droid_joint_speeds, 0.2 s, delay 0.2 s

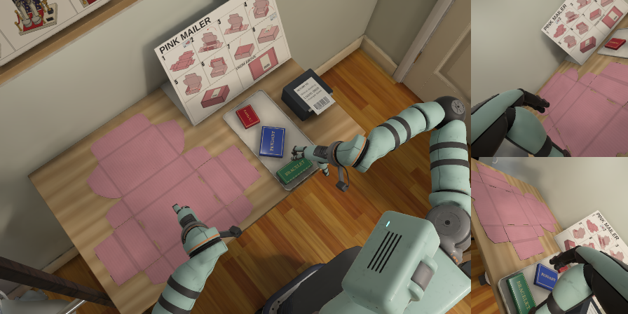R joints 81 65 -49 136 100 -100 93, 422 -107 1033, 0 0 -100, 91 43 0, 81, tips 13 -10 103, 18 89 104, 3 90 105. L joints 77 88 -37 129 114 -106 95, 450 255 1105, 0 0 -100, -100 0 0, 81, tips 13 10 103, 18 -89 104, 3 -90 105. Torso joints 217. Base. Camera 176 317 2222, 30 -21 -93, -58 -82 0

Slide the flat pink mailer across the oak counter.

[-0.04, 0.03, 0.02, -0.01, -0.01, 0.04, -0.06, 0.00, 0.000, 0.000, 0.000, 0.000, 0.000, 0.000, 0.000, 0.000, 0.000, 0.04, -0.06, -0.04, -0.02, 0.00, -0.05, 0.04, 0.00, 0.000, 0.000, 0.000, 0.000, 0.000, 0.000, 0.000, 0.000, 0.000, 0.000, -0.026, 0.055, 0.10]
